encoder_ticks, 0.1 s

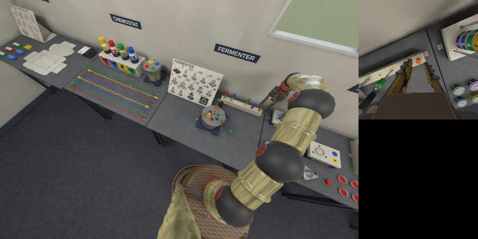R joints 15 49 20 54 0 57 8, 775 -193 905, 0 0 -100, -38 -93 0, 34. Torso joints 252. Base. Camera 38 214 1722, 40 18 -90, 40 -92 0
2215,2603,2273,2661,2048,2700,2134,34,252,0,0,2048

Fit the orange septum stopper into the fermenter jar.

2215,2606,2276,2662,2048,2692,2134,34,252,0,0,2048
